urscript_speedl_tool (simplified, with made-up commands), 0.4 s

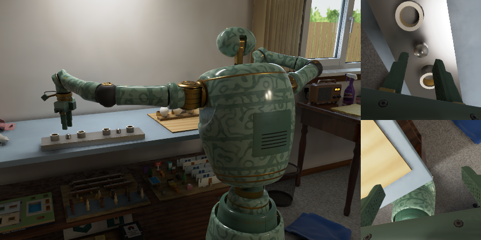R 450 351 1789, -1 100 -1, 100 1 8, 110. L -509 430 1358, 0 100 0, 13 0 99, 36. Base. Camera 522, 0 28 96, 100 -1 0

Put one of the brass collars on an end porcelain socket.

right: speedl(in_tool([0.000, 0.000, 0.000, 0.00, 0.00, 0.00]), a=5)
right: rq_move(0)
left: speedl(in_tool([0.000, 0.000, 0.000, 0.00, 0.00, 0.00]), a=5)
left: rq_move(172)
set_base([0.032, -0.033, -0.043])
